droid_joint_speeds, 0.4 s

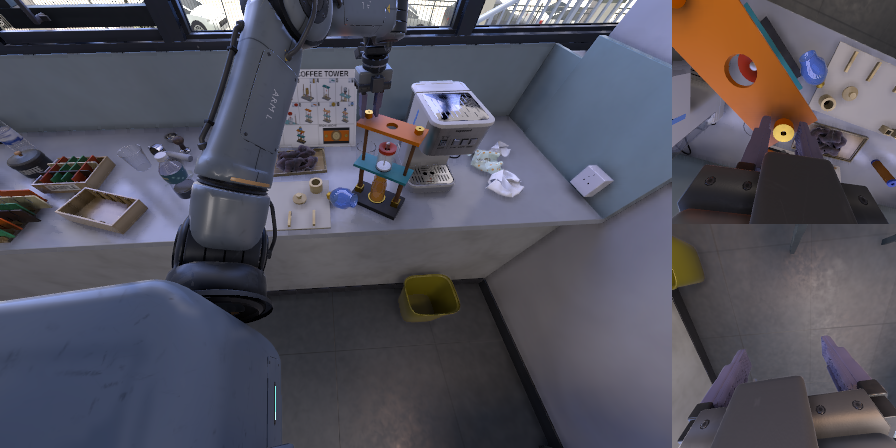R joints 17 0 3 83 -5 -100 3, 530 -256 947, 0 0 -100, 0 -100 0, 94. L joints -27 138 -28 63 -45 64 6, 386 739 1342, 1 0 -100, -100 -6 -1, 34. Torso joints 594. Base. Head 81 55. Camera 172 71 1717, 9 57 -82, 99 -16 0

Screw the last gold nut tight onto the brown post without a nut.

[0.00, 0.00, 0.00, 0.00, 0.00, 0.00, 0.00, 0.00, -0.12, -0.15, 0.38, -0.28, -0.72, -0.11, 1.40, 0.63, 0.000, 0.000, 0.000, 0.000, 0.00, 0.00]
